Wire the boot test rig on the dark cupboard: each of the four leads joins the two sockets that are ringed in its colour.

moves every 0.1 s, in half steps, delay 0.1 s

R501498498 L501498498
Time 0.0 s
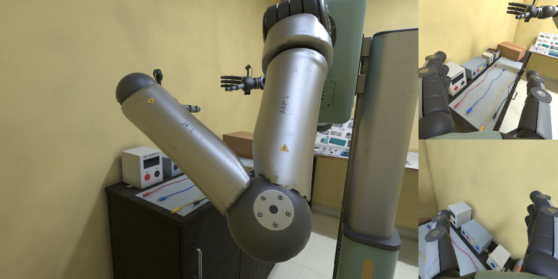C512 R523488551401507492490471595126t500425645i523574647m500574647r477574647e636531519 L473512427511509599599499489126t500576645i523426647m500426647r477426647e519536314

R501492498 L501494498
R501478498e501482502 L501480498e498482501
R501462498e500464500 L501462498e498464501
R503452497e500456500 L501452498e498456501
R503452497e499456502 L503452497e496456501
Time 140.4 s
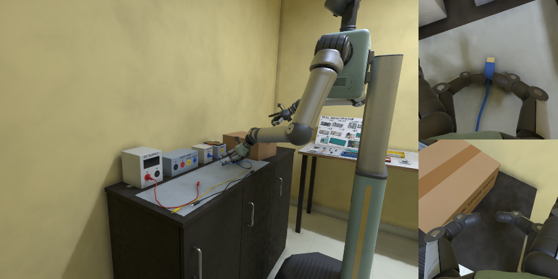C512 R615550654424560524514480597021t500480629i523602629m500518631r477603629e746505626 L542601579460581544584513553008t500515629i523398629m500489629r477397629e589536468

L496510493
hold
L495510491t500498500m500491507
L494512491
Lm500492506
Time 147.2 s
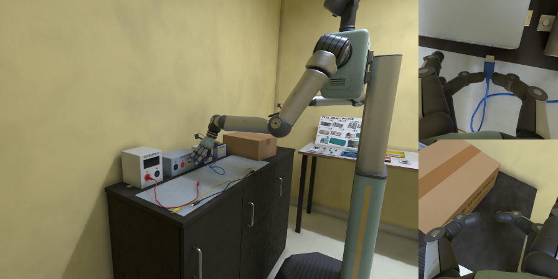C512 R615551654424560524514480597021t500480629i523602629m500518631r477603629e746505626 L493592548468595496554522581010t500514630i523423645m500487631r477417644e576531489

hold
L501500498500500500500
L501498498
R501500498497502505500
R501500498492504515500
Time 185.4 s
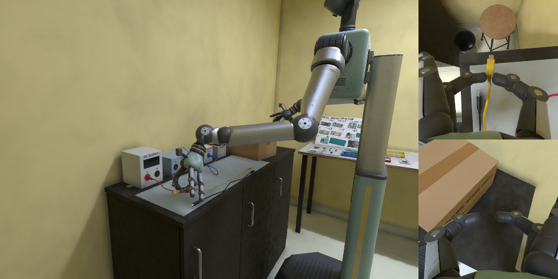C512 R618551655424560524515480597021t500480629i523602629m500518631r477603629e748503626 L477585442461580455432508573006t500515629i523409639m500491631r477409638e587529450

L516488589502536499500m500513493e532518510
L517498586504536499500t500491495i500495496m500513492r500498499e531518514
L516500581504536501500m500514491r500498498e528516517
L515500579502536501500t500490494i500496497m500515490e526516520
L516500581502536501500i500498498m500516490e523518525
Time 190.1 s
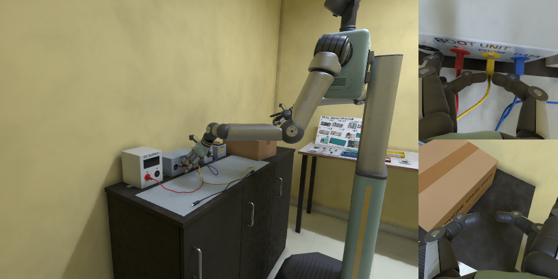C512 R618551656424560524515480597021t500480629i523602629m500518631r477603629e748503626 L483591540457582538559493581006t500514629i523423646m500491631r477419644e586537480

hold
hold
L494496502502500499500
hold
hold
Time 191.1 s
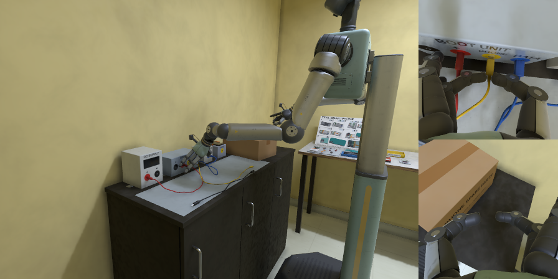C512 R618551655424560524515480597021t500480629i523602629m500518631r477603629e748503626 L483591540456582535557495582006t500514629i523423646m500490631r477419644e586537480

L482496509501498502500
hold
L491500505
hold
hold
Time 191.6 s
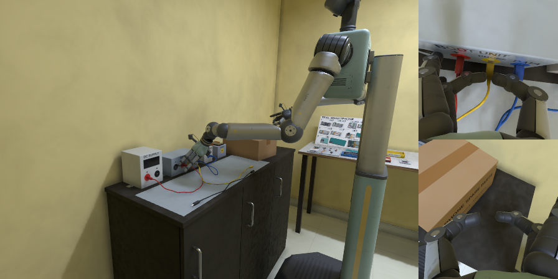C512 R618551656424560524515480597021t500480629i523602629m500518631r477603629e748503626 L482591541454582534556496583006t500514629i523422645m500490631r477419644e585536481

L501498498
L508500492
L515502488
L519500485
L515498488
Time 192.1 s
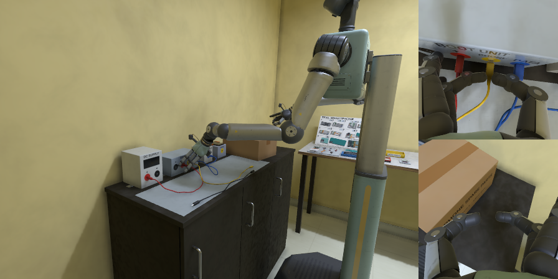C512 R617551656424561524515480597021t500480629i523602629m500518631r477603629e748503626 L482591540454582535556496583006t500514629i523422645m500491631r477419644e587537480

Lt500482486i500501500m500528476r500501500
L502498499t500485489i500504501m500524482r500503501
Lt500488492m500519487r500504502
Lt500490493m500517489
Li500499500r500502500
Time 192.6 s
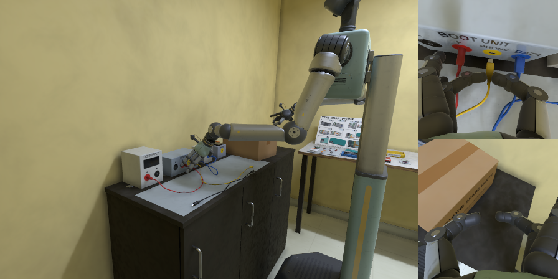C512 R618551656424560524515480597021t500480629i523602629m500518631r477603629e748503626 L484591539454582535556496583006t500514630i523426646m500491631r477422645e589538479

L499498498503502495500i500497499r500499499
L496496499508504490500r500500499
L494496500507506488500
L498498499504504493500
hold
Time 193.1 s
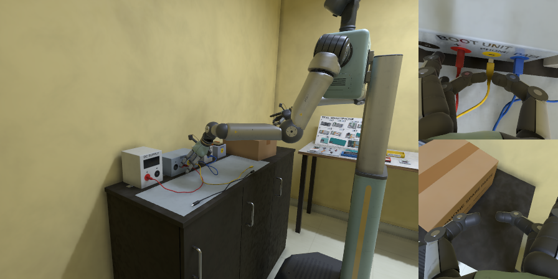C512 R618551656424560524515480597021t500480629i523602629m500518631r477603629e748503626 L483591539461583539558489581006t500514629i523424646m500491631r477423645e585536483

hold
hold
hold
L498498501
L495498504
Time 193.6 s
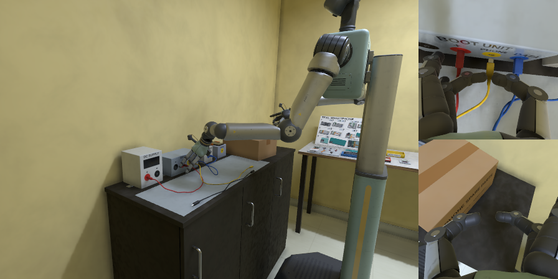C512 R618551655424560524515480597021t500480629i523602629m500518631r477603629e748503626 L483591539461583540558489581006t500514629i523424646m500491632r477423645e585536483

L493498504
L495498504
L496498501
L495498504t500488492i500499500m500518487r500499500
Lt500486491m500521484
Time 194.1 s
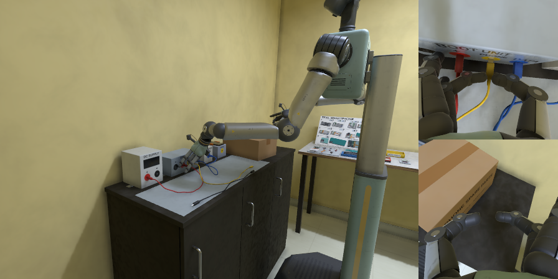C512 R618551656424560524515480597021t500480629i523602629m500518631r477603629e748503626 L482591540461583539558489581006t500514629i523423646m500491632r477423645e584536484

Lt500484489m500524481
Lt500482487m500527478
Lt500481486m500529475
L496496501502500499500t500479484m500531472
L494496500505500496500
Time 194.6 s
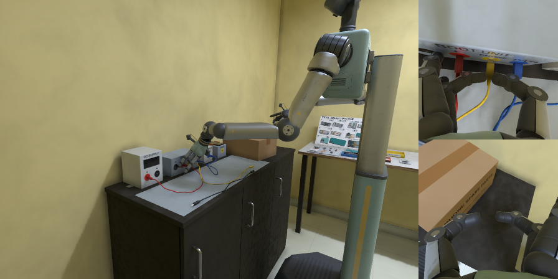C512 R618551655424560524515480597021t500480629i523602629m500518631r477603629e748503626 L482591541461583539557489581006t500514629i523422645m500491631r477422645e583535484

L494496500509500495500
L494498502504500499500
L494498502497502503500
hold
L492496502502500501500
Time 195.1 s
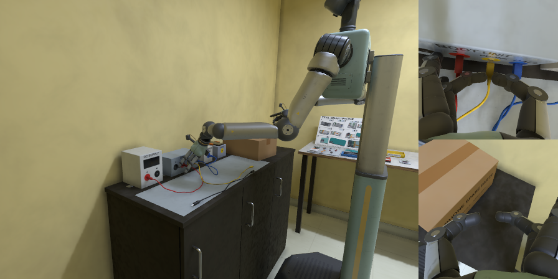C512 R618551655424560524515480597021t500480629i523602629m500518631r477603629e748503626 L482591541462583540557487581006t500514629i523422645m500491631r477422645e583535485

hold
hold
hold
L491496505501498502500
L489496507499494502500
L488496508499492502500
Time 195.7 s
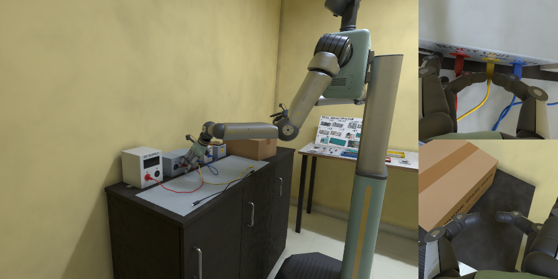C512 R618551655424560524515480597021t500480629i523602629m500518631r477603629e748503626 L482591541462583541556486582006t500514629i523422645m500491631r477422645e583535485

L488496509499492502500
L488496508499494502500
L489496507t500482488i500501500m500526478
L491494505t500483489
hold
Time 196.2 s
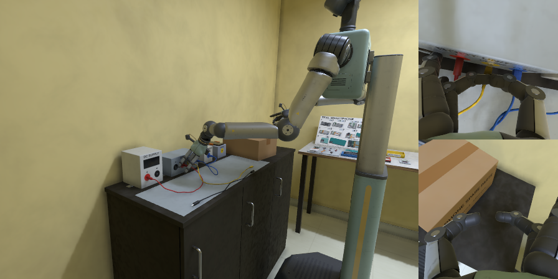C512 R618551656424560524515480597021t500480629i523602629m500518631r477603629e748503626 L480591542459584536550488586000t500509626i523421645m500497627r477422645e584536485

Lt500482488m500527477
Lt500482487m500527476
hold
Lt500484488i500505502m500525478r500504502
L499500498500500500500t500487491i500507503m500521483r500507503
Lt500491493m500516488r500507503
Lt500495496i500507503m500510493r500507503
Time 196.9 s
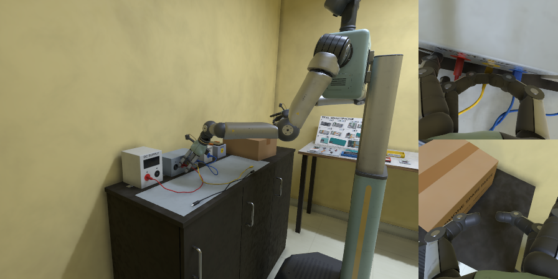C512 R618551656424560524515480597021t500480629i523602629m500518631r477603629e748503626 L480591542458584535548488587000t500508627i523423645m500497629r477425647e584536486

Lt500499498i500507503m500504497r500507502
Lt500503500i500507503m500498500r500503501
Lt500502500i500499500r500493497
L501498502i500496498m500498501r500488495
Lt500504501i500492496m500494502r500485494
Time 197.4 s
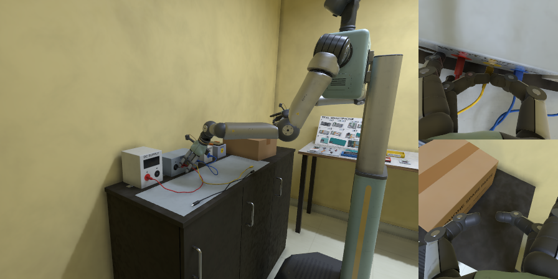C512 R618551655424560524515480597021t500480629i523602629m500518631r477603629e748503626 L480591542458584535548488587000t500512628i523424646m500495629r477429648e584536485

Lt500507501i500485492m500488502r500477487
Lt500507501i500479487m500488501r500484491
Li500482487r500487491
Li500487490r500489491
Li500494495m500499500
